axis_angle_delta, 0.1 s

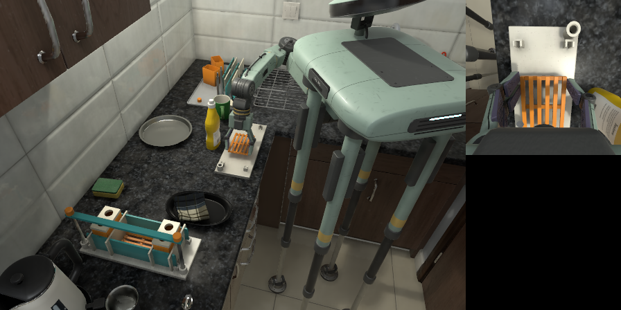R 277 330 55, -20 10 -97, 46 89 0, 83. Base. Camera -719 579 907, 74 -17 -65, -22 -98 0

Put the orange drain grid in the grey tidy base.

position: 1.4 -0.8 -1.6; rotation: 0.00 0.00 -1.00 0.5; gripper: 7.8
base: 0.0 0.0 0.0
